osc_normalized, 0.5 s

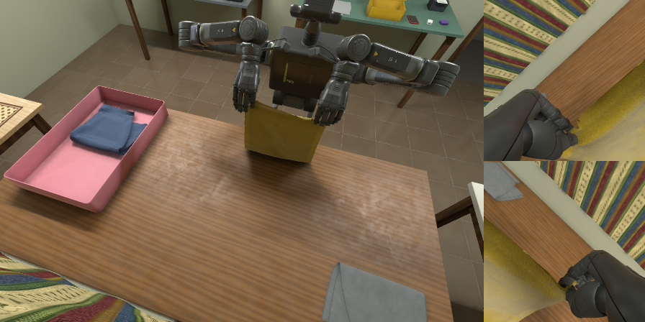R 466 -133 323, 0 0 -100, 99 15 0, 0, tips 8 60 114, 21 51 125, 3 67 129, -12 81 122, -27 83 109. L 465 102 323, 0 -1 -100, -99 10 0, 0, tips 19 -38 125, 21 -53 126, 3 -50 127, -13 -47 121, -28 -49 109. Base. Camera 1068 21 870, -55 -16 -82, -31 95 2

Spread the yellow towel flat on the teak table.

[0.092, -0.002, -0.159, 0.000, 0.000, 0.000, 1.00, 0.000, 0.000, 0.000, 0.000, 0.000, 0.000, 0.000, 0.000, 0.000, 0.000, 0.000, 0.000, 0.000, 0.000, 0.000, 0.090, 0.000, -0.164, 0.000, 0.000, 0.000, 1.00, 0.000, 0.000, 0.000, 0.000, 0.000, 0.000, 0.000, 0.000, 0.000, 0.000, 0.000, 0.000, 0.000, 0.000, 0.000, 0.000, 0.000, 0.000]
